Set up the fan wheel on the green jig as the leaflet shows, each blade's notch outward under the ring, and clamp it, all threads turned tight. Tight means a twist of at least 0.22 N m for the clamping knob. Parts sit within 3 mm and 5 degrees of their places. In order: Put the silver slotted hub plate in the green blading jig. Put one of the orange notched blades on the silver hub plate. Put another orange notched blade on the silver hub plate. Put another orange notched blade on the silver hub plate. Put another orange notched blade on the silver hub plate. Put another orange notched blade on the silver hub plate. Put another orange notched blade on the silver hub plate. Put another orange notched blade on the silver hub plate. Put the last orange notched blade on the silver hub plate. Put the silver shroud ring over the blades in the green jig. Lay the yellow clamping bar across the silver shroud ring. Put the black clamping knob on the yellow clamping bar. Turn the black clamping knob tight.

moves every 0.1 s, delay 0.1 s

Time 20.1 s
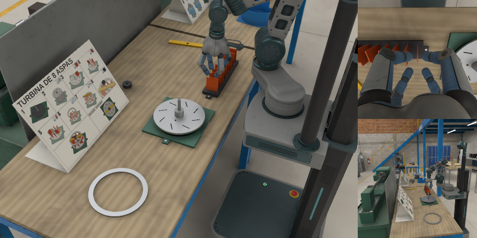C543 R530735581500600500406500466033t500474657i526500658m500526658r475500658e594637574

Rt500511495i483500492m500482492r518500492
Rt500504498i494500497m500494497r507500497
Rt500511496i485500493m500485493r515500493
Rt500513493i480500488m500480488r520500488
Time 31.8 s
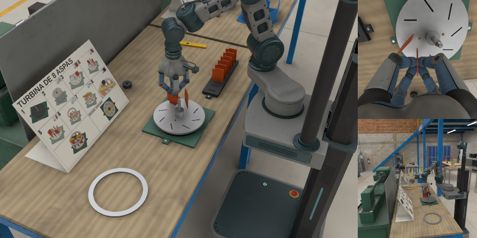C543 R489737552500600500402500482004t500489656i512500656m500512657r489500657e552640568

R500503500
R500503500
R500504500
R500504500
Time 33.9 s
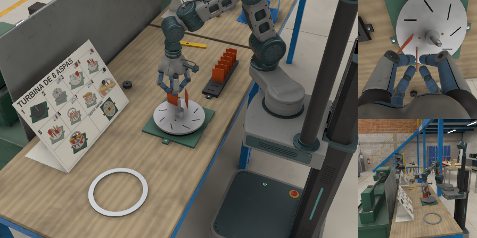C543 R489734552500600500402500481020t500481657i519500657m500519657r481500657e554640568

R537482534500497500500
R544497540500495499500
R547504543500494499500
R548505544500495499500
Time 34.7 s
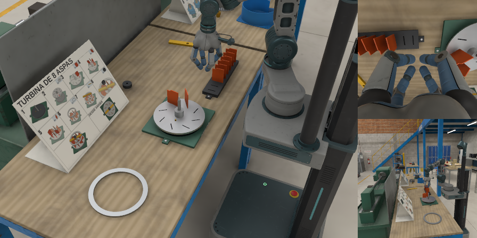C543 R524729584499600499405499469021t500480657i520500658m500520658r480500658e590636577

R530526527
R517532515
R506529506
R501521502
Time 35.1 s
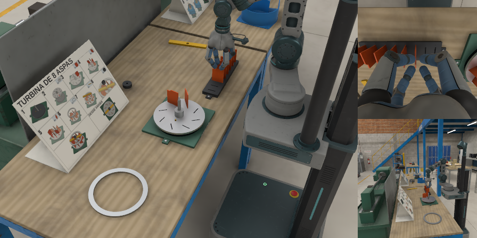C543 R537739596500600500406500465021t500480657i520500658m500520658r480500658e595636578

R500511500
hold
hold
hold
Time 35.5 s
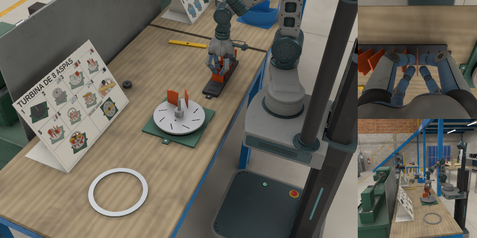C543 R538745596500600500406500466021t500480657i520500658m500520658r480500658e592636579

Rt500504501i494500500m500494500r506500500
hold
Rt500505500i494500500m500494500r506500500
Rt500506500i494500500m500494500r506500500
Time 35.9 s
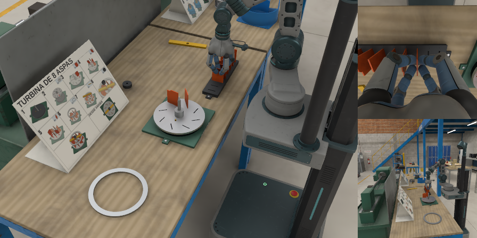C543 R538745596500600500406500466013t500484658i515500658m500515658r485500658e592636579

Rt500506500i494500500m500494500r506500500
Rt500503499i495500498m500495498r505500498
Rt500507495i487500492m500487492r513500492
Rt500513491i479500486m500479486r521500486
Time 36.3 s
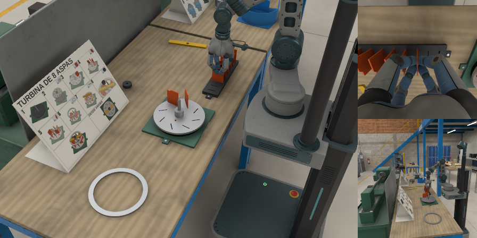C543 R538745596500600500406500466008t500487659i513500659m500513659r487500659e592636579

R500494500t500514491i478500485m500477485r523500485
R500483500
R497469497500499500500i479500487
R491456493500498500500
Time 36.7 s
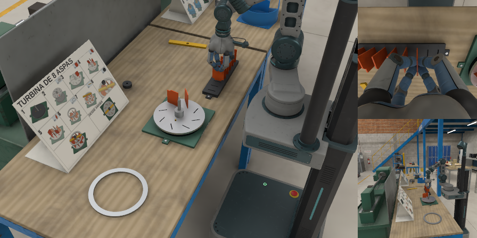C543 R538740596500600500406500466004t500488656i511500657m500512657r489500657e594636578

R481453484500495500500
R471459474500492500500
R462469466500489499500
R457479461499486499500
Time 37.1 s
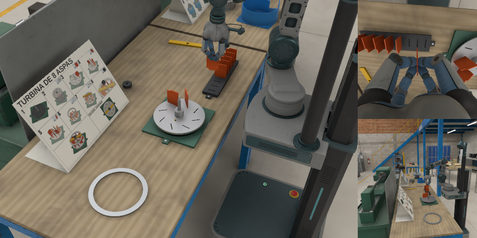C543 R529722588499600501409500458004t500488656i511500657m500512657r489500657e598636576

R455488459499485500500
R455495459500484500500
R455498458500484500500
R454499458499484500500
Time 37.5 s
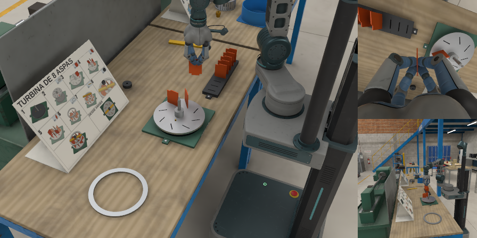C543 R512717573500600500419500441004t500488656i511500657m500512657r489500657e582636576

R455499459499485501500
R455500459500486501500e454509485
R457505460500487501500
R460515463500489501500
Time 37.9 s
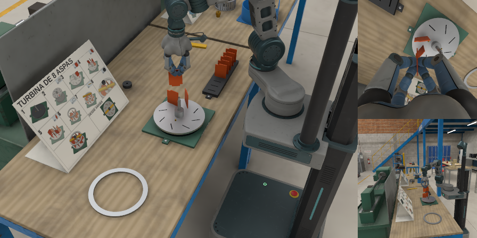C543 R490717554501600500436501423004t500488656i511500657m500512657r489500657e561638571

R469527472500493501500
R484540486500497501500
R496540497
R501531501
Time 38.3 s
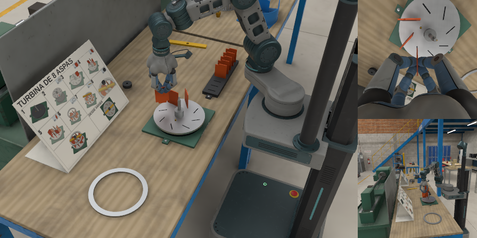C543 R480730544501600501444501417004t500488656i511500657m500512657r489500657e546642564

R501518501
R501507501
R501502501
hold
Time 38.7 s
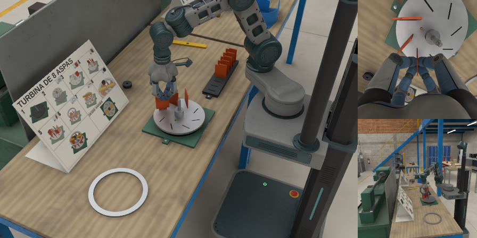C543 R480737544500600500443500418004t500488656i511500657m500512657r489500657e543644563

hold
hold
R500501500
R500503500
R500504500
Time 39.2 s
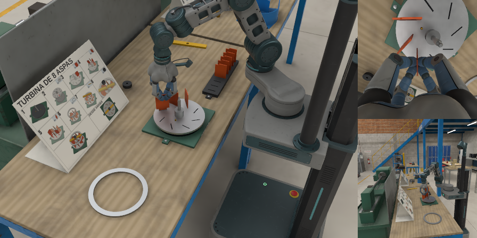C543 R480737544500600500443500418004t500488656i511500657m500512657r489500657e543644563

R500504500
R500504501
R500504500t500512493i480500487
R500504500
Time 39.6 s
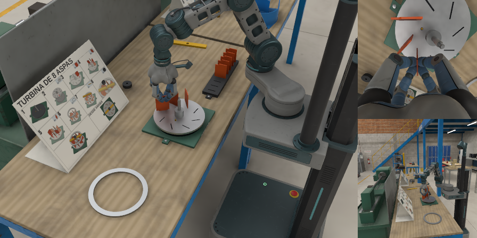C543 R480739544500600500443500418004t500488656i511500657m500512657r489500657e543644563

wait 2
Rt500509495i484500491m500483490r517500490
Rt500503498i495500497m500494497r506500497
Rt500499500i501500500m500501500r499500500
Rt500497500i503500500m500503500r497500500
Rt500495500i505500500m500505500r495500500
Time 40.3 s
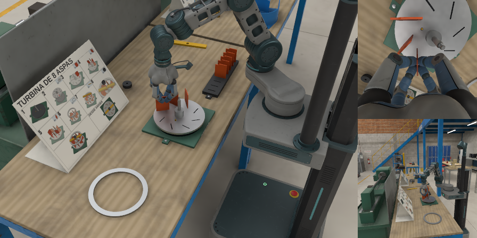C543 R480740544500600500443500418007t500487657i513500657m500512657r488500658e543644563

Rt500493500i507500500m500507500r492500500
Rt500493501i507500500m500507500r492500500
Rt500497501i504500500m500504500r496500500
R500498500t500500501m500501500r499500500
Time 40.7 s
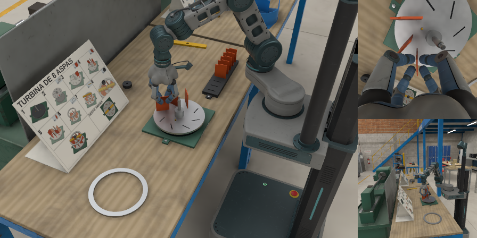C543 R480740544500600500443500418022t500479657i520500657m500520657r480500658e542644563

R500487500
R502475502t500501500r501500500
R510467510500502500500
R520467520500505500500
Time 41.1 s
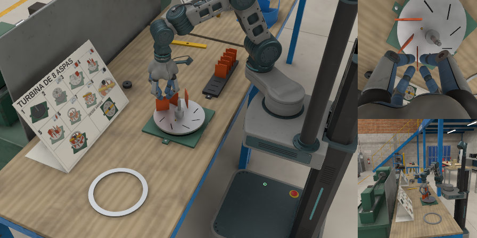C543 R480733545500600500443500418021t500480658i520500657m500520657r480500658e545643564

R532480531500508499500
R540494539500511499500
R543502542500513499500
R544503542500514500500
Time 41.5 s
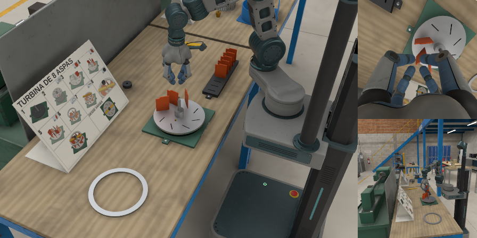C543 R494726559500600500433500426021t500480658i520500657m500520657r480500657e560638571

R543504542500515500500
R543504543500515499500
R543503543500515499500
R543503543500515499500
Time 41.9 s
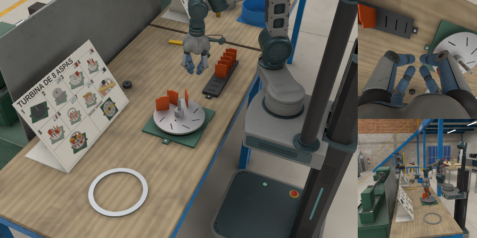C543 R513728577499600500418499443021t500480658i520500657m500520657r480500657e578636576

R543503542500514499500
R543505542500513499500
R542511541500511499500
R538518537501508499500
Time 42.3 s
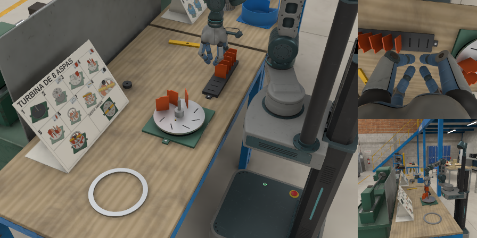C543 R531730595500600499408499460021t500480658i520500657m500520657r480500657e594636577

R526526526501504500500
R513531514
R504527505
R500520501e490502508
